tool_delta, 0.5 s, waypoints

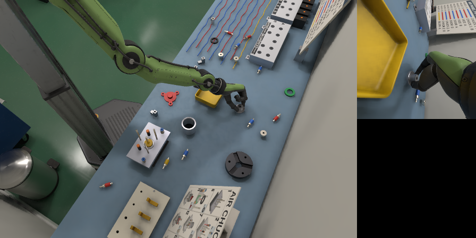R 204 910 547, 40 77 -50, 78 0 63, 8, tips 15 31 124, 15 63 125, 6 44 67, -10 40 59. Base. Camera 933, -5 88 48, 100 5 0

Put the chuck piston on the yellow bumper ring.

R469454481513505510492t501516495i502485495m500500496r500502497 B500500500
